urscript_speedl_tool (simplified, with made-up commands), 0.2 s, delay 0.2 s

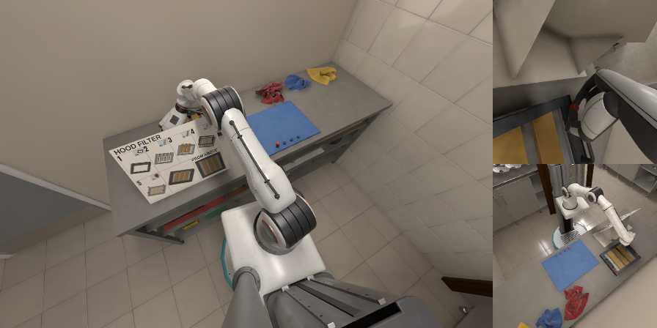R -393 749 590, -31 94 14, -45 -1 -89, 4, tips 26 48 154, 26 82 157, 9 64 89, -14 61 79, -31 59 72. Base. Camera 1640, 0 87 50, 100 0 0

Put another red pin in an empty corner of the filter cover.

speedl(in_tool([0.007, 0.003, 0.018, 0.00, 0.00, 0.00]), a=5)
rq_move(255)
set_thumb([0.000, 0.000, 0.000])
set_index([0.000, 0.000, 0.000])
set_middle([0.000, 0.000, 0.000])
set_ring([0.000, 0.000, 0.000])
set_little([0.000, 0.000, 0.000])
set_base([0.000, 0.000, 0.00])
